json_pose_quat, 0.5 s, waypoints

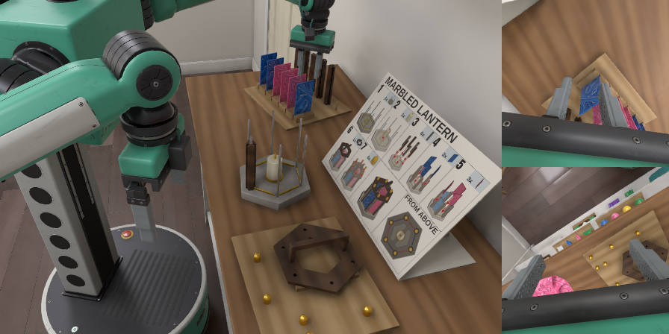R 400 -417 322, 0 0 -100, 0 100 0, 110. L 566 273 212, -1 0 -100, -97 23 0, 36. Base. Camera 599 -825 740, -14 77 -63, 98 18 1
{"right": {"position": [0.400, -0.417, 0.322], "rotation": [0.001, 0.000, -1.000, -0.001], "gripper": 0.110}, "left": {"position": [0.566, 0.273, 0.212], "rotation": [0.003, 0.619, -0.785, 0.000], "gripper": 0.036}, "base": [0.000, 0.000, 0.000]}

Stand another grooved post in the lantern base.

{"right": {"position": [0.400, -0.417, 0.323], "rotation": [0.001, 0.000, -1.000, 0.000]}, "left": {"position": [0.634, 0.466, 0.176], "rotation": [-0.001, 0.629, -0.777, 0.000]}}
